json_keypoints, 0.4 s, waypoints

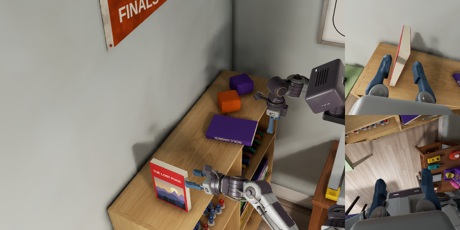R 374 -60 197, 0 0 -100, 0 -100 0, 72. L 529 331 199, 96 0 -26, 0 -100 0, 42. Base. Camera 70 1048 1189, 45 -63 -63, -86 -51 -10
{"right": {"points": [374.4, -60.0, 317.4, 374.4, -13.6, 197.5, 374.4, -105.6, 197.3]}, "left": {"points": [413.0, 331.0, 230.5, 528.6, 299.4, 198.6, 528.9, 361.8, 198.9]}, "base": [0.0, 0.0, 0.000]}

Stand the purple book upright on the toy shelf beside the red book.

{"right": {"points": [387.2, -109.8, 317.3, 387.2, -63.8, 197.3, 387.2, -155.8, 197.3]}, "left": {"points": [370.8, 316.6, 226.4, 480.0, 261.1, 187.7, 493.5, 349.8, 207.9]}, "base": [0.5, 0.3, 0.000]}
